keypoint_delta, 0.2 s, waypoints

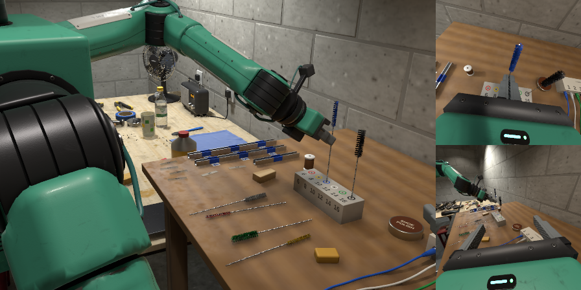R 342 273 460, 3 7 100, 99 -13 -2, 110. L 252 328 858, 73 59 34, 43 -1 -90, 2. Camera 488, 1 38 93, 100 -1 0

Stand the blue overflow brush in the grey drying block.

R500500500500500500500500500 L500502500498500504502500496
